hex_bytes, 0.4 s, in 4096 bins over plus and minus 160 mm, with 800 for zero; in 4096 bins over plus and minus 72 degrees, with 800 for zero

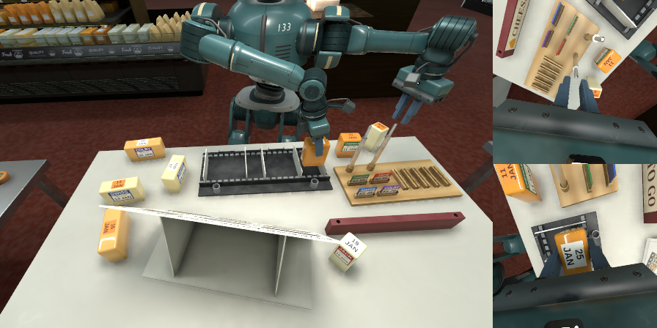R 207 458 502, 25 97 0, 4 -1 -100, 45. L 427 364 517, 0 100 0, -40 0 92, 18. Base. Camera 595, -1 73 69, 100 2 0

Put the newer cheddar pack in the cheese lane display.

79A7D99FC80380D801A0E800800800800800800D5A800800800
